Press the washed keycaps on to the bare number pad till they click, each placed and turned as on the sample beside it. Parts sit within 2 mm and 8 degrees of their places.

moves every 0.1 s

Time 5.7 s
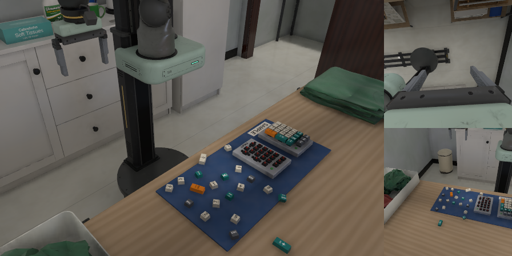C535 R424591450500600500429500429110e453485522

hold
hold
R506500498
R515501496500500500490
R528501493
R540501490500500500491
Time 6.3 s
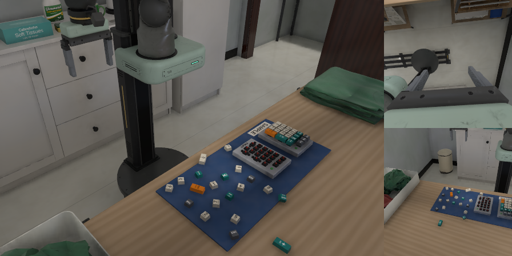C535 R431591448500600500429500429100e455485522

R551502487
R556502486500500500490
R559502485
R559502485500500500491
R559502485
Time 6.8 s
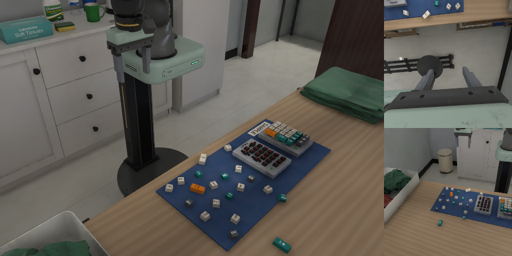C535 R462592440499600500429500429072e462486518

R559502485500499499490
R559502484
R558502485500500500491
R558502485
R559502485500500499490
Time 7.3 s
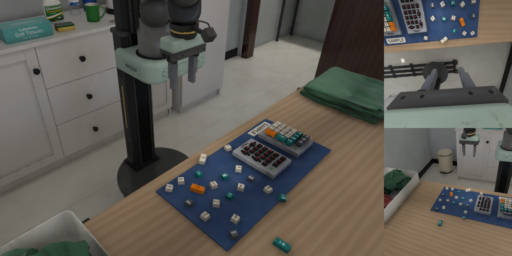C535 R495593432499600500430500429053e472491508

R559502485
R559502485499500500490
R559502485
R557502485500500499493
R552502487
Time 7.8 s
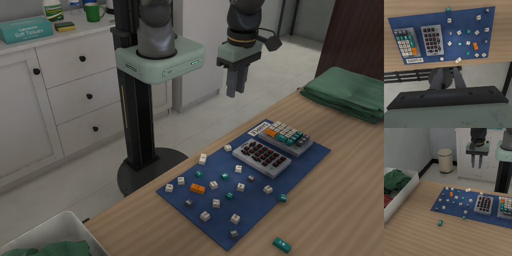C535 R528594424500600500430500429026e486501496

R544502489
R532501492499499500500
R519501495
R508500498
R502500499500500500497
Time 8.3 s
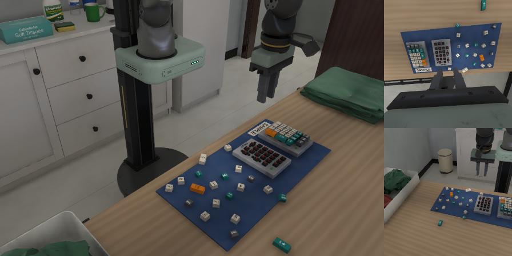C535 R543595420500600500430500429026e494508491

hold
hold
hold
hold
B500496500
B500486500
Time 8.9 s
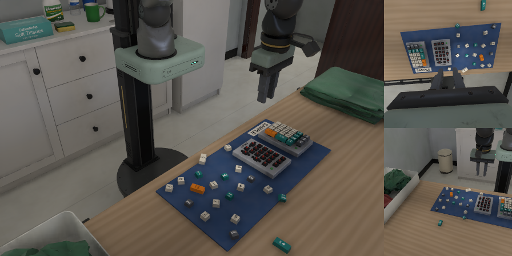C535 R543595420500600500430500429023e494508491

R499500499 B500471500
B500457500
B501448500
B501444500
B500444500
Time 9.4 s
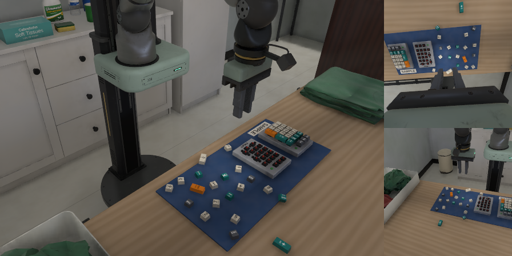C535 R524595401500600500430500429023e478508474

B500449501
B500459501
B500472500
B500487500
hold
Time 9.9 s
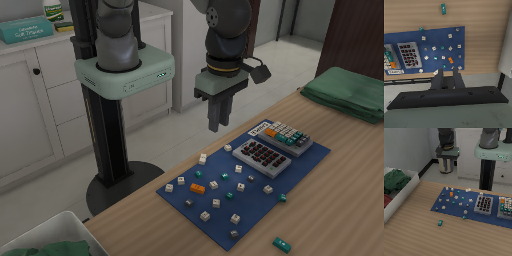C535 R512595389500600500430500428023e463508460

hold
hold
hold
hold
R504506501500498501500
R508515503501495502500
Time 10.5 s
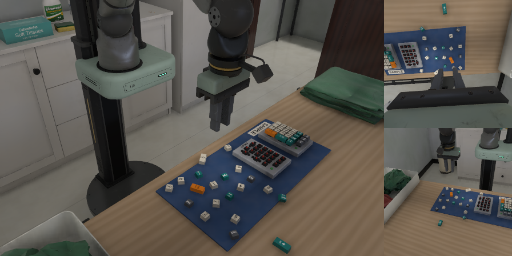C535 R513596390499600500431499428023e465508460

R514531505502490503500
R519544506502487503500
R521552507502486504500
R521554508502486504500
R521557507502486504500
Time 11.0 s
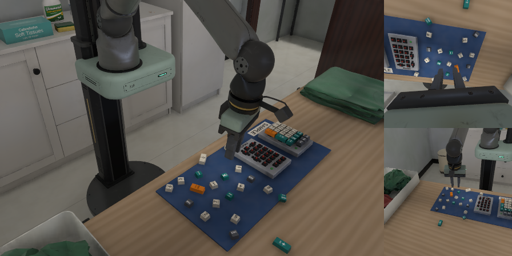C535 R523620393492600503450499413023e475522453

R520556507503486503500
R516545506502490502500
R510530503501494501500
R504515501500497501500
R501505501500499500500
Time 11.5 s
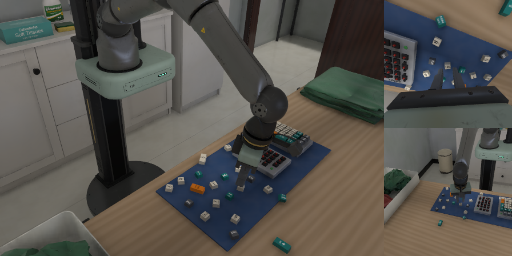C535 R530641396487599505465500406023e483537449

hold
hold
R500507499
R499515499
R498516500
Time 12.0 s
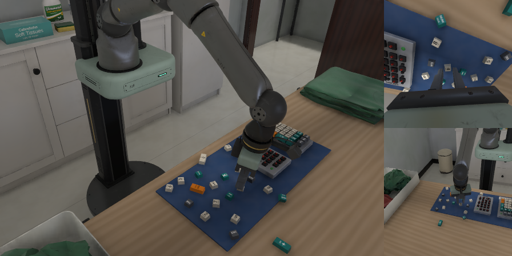C535 R530644396487599505465500406023e484539448

R499511501
hold
R500502500500500500484
hold
hold
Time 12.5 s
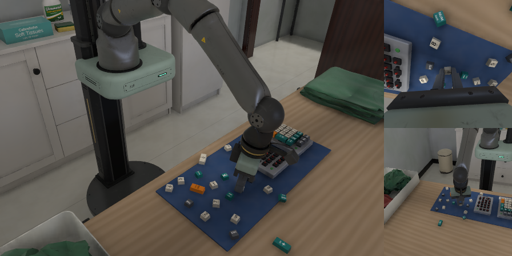C535 R530647396487599505465500406016e484540448

hold
R500498500
R501489499
R503481500500499500500
R506481507500493500500
R510484515500486499500
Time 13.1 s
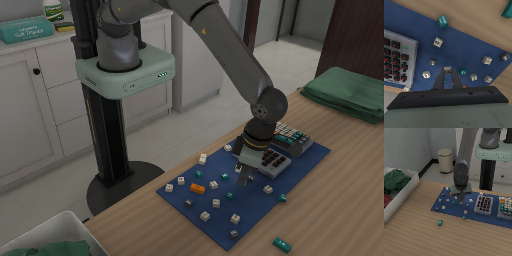C535 R531641397487599504469500405016e484536449

R517483527500475499500
R523482537500465499500
R526489542500461499500
R525497541500461500500
R526501541500461501500
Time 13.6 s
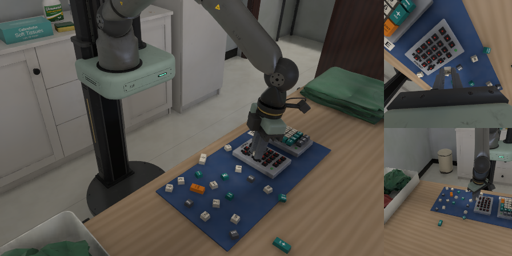C535 R543634416489599496532500405016e486526458

R525503541499463501500
R519505531499471500500
R512506519500482501500
R506504509500491501500
hold
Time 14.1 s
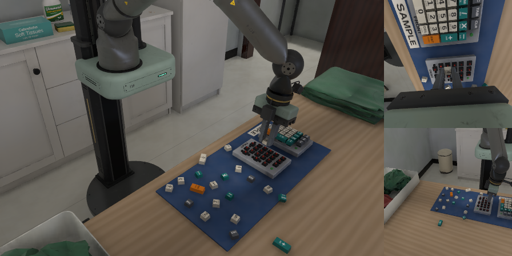C535 R552637431490599490571500430016e490525464

hold
hold
hold
R500505500
R500510500501501500500
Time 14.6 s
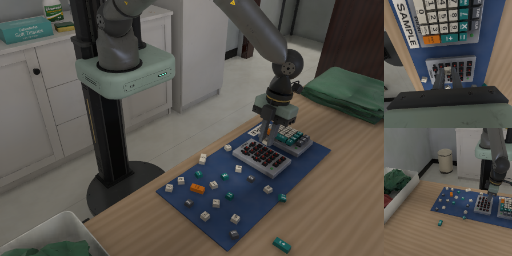C535 R552637431490599490571500430016e490525464

R500511500
R500508500
R500505500
R500502500500500499510
R500500500500500499504
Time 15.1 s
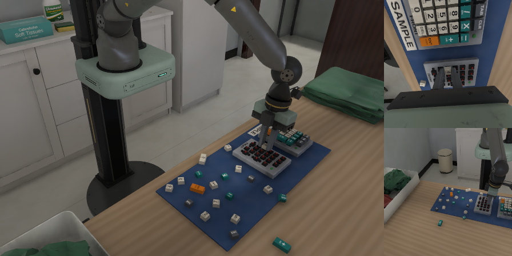C535 R552641431491599491571500429019e491527463

hold
hold
R500499500
R501495501505500495500
R502491502510500490500
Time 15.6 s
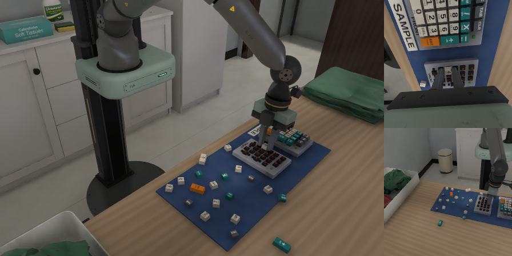C535 R552640431494600494571500429020e489526461

R501493500507500493500
hold
R501500501
hold
hold
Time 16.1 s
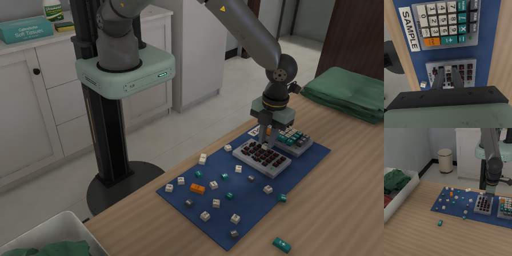C535 R552638431500600500571500430020e485525458

R500500500501500499480
hold
R500500500500500500500
hold
R500501500
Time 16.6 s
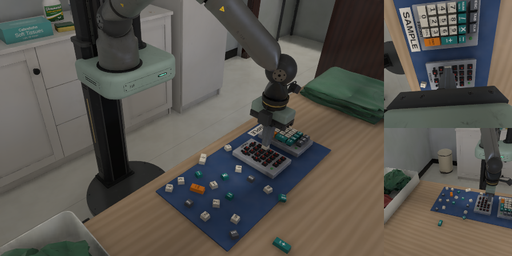C535 R552638431500600501571500430000e485525458

R499504500
R500508500
R500512500
R500516500
hold
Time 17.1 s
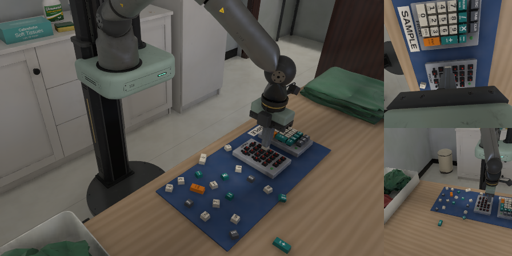C535 R552639431501600500571500430000e485526457

hold
R500504500
R500494499500499500510
R496491491499496500507
R491491480499492500500
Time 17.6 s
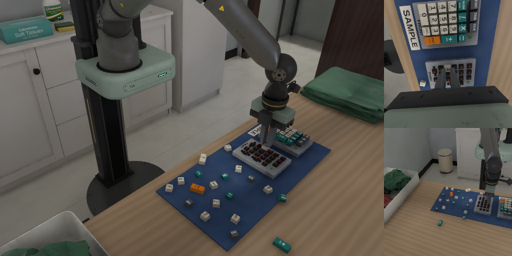C535 R551637430500600500573500432004e484525457

R485494463498485499505
R479495450497478499508
R476496445497476500500
R476498445497476500504
R476503444496475500500
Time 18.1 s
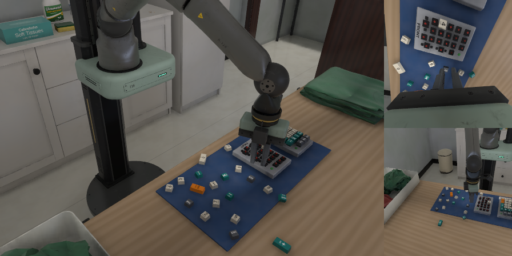C535 R541635404502600496593497464016e473530446

R475508444496475500504
R476508445496476500500
R476506444496476501504
R476506444496475501500
R477506447496476501500
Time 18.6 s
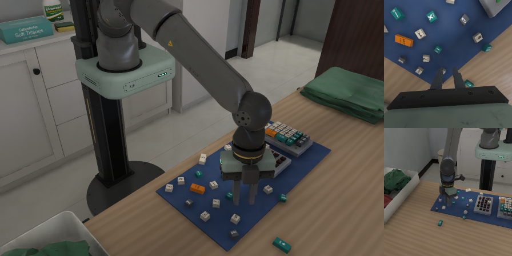C535 R527639373504599490599497512024e464544435

R482506460496482501500
R489506475497489501500
R496503488499494501500
hold
hold
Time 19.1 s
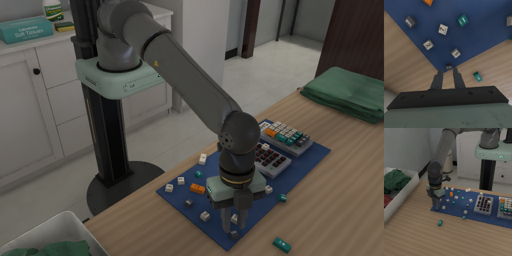C535 R522641360504599488595500531024e462553431

hold
hold
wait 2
R501500501
hold
hold
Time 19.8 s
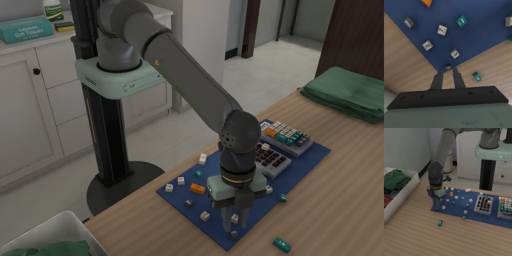C535 R522641360504599488595500531024e462553431

hold
R501508497499500500500
R502516496499499500500
R502517497
R501511497
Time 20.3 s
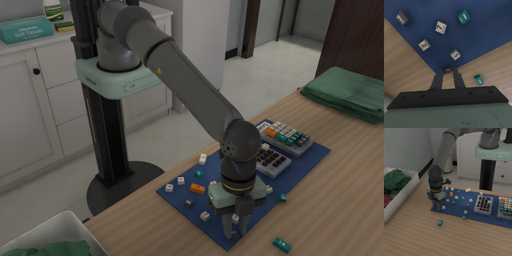C535 R523646359504599487595500532024e464557431

R500506499
R500502500500500500483
hold
hold
hold
R500499500
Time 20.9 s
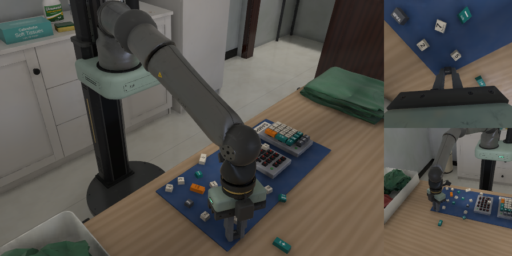C535 R523647359504599487595500532016e464559431

R499490501
R500481504500501500500
R504480509501508499500
R509487515502518498500e502486504
R517493526504533498500e510486508
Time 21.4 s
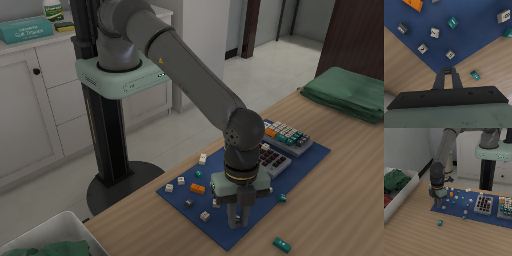C535 R525640362504599487598498518016e464552432

R524496537506545498500e519485512
R528496541506549499500e523486515
R527495541505551499500
R527492541504552500500
R527488541504552501500
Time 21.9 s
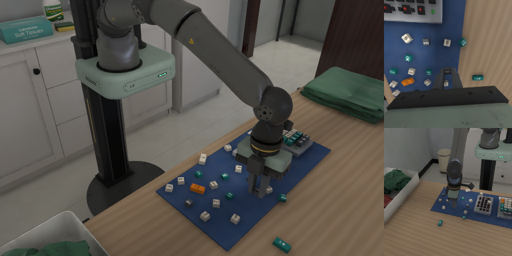C535 R539637384499600495573498432016e476543441

R527492540503551502500
R526498541503551502500
R527501541503551503500
R527501541502552504500
R527502540501552505500
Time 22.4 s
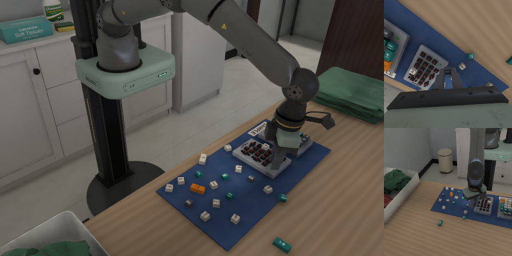C535 R554635407494600504483503401016e490539453

R525503539501549506500
R520505530501537505500
R513505519500524503500
R506502509500512501500
R501500502500504500500
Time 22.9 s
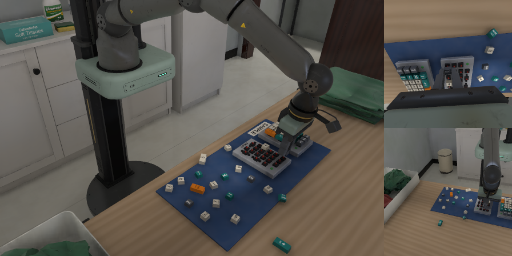C535 R563637421490599510430500429016e499542461

R500500500
hold
hold
R500504500
R500508500500499501500
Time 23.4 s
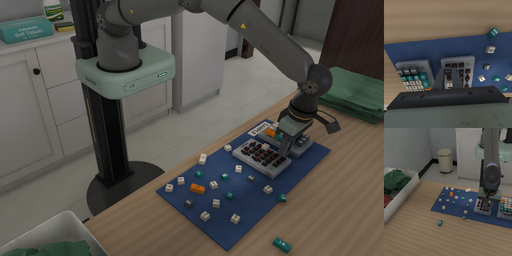C535 R563638421490599510430500429016e499542461

R500510500
R500509501
R499505500
R500501500500500500510
R500500500500500500504
